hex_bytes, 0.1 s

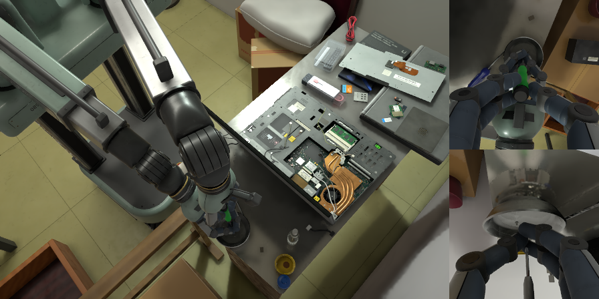R -60 792 219, 61 71 -36, 50 1 87, 0, tips 0 -4 144, 12 2 146, -12 4 146. L -66 664 223, 2 100 -2, -42 -1 -91, 7, tips 0 12 146, 12 -11 146, -12 -13 146. Camera 828, -8 87 48, 100 10 0

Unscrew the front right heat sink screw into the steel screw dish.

800800800800800800FFF8008177F48008008008008008007FA7F37E1800800800FFF800800800800800800800800800
